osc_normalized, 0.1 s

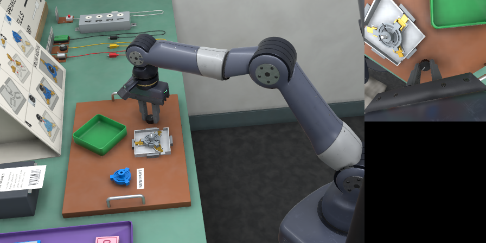R 558 296 36, 0 -1 -100, 87 49 0, 26. Base. Camera -373 848 934, 62 -44 -65, -61 -79 -5

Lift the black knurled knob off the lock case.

[0.000, 0.005, -0.002, 0.000, 0.000, 0.000, 0.35, 0.000, 0.000, 0.000]
